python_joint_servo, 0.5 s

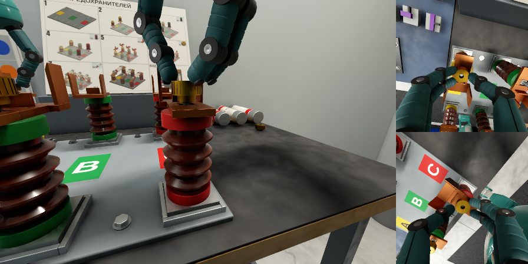R joints 125 65 -68 135 -67 90 71, 326 -105 158, 2 0 -100, -88 -47 -2, 26, tips 0 -22 146, 12 21 147, -12 21 147. L joints 124 48 -82 63 -76 95 -49, 622 136 151, -1 0 -100, -3 -100 0, 20, tips 0 20 146, 12 -18 147, -12 -18 147. Torso joints 391. Base. Camera 179 -43 142, 85 -44 -29, -46 -89 0
right.servo_j([2.181, 1.139, -1.189, 2.354, -1.167, 1.574, 1.236])
right.gripper.move(0.026)
right.move_thumb(0.000, -0.022, 0.146)
right.move_index(0.012, 0.021, 0.147)
right.move_middle(-0.012, 0.021, 0.147)
left.servo_j([2.160, 0.835, -1.427, 1.106, -1.331, 1.658, -0.849])
left.gripper.move(0.020)
left.move_thumb(0.000, 0.020, 0.146)
left.move_index(0.012, -0.018, 0.147)
left.move_middle(-0.012, -0.018, 0.147)
torso.move(0.391)
base.move(0.000, 0.000, 0.000)

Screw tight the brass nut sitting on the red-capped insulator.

right.servo_j([2.072, 1.107, -1.080, 2.359, -1.198, 1.637, 0.216])
right.gripper.move(0.016)
right.move_thumb(0.000, -0.017, 0.146)
right.move_index(0.012, 0.018, 0.146)
right.move_middle(-0.012, 0.016, 0.147)
left.servo_j([2.127, 0.833, -1.359, 1.112, -1.377, 1.693, -1.829])
left.gripper.move(0.001)
left.move_thumb(0.000, 0.013, 0.143)
left.move_index(0.012, -0.013, 0.145)
left.move_middle(-0.012, -0.014, 0.145)
